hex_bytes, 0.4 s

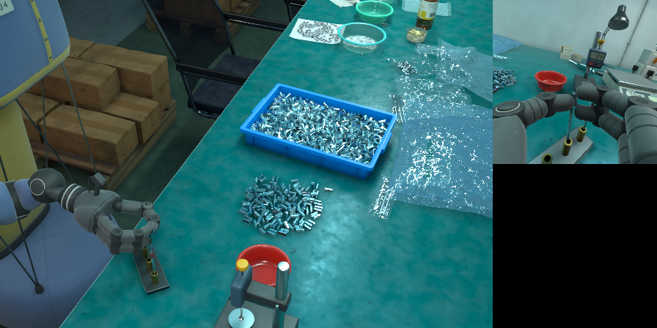R -180 860 797, 91 15 -40, -37 -16 -91, 0, tips 0 -13 158, 15 10 160, -15 10 160. Camera 978, 1 64 77, 100 -2 0

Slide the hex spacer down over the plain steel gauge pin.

7F77FF80A800800800FFF800800800800800800800800800
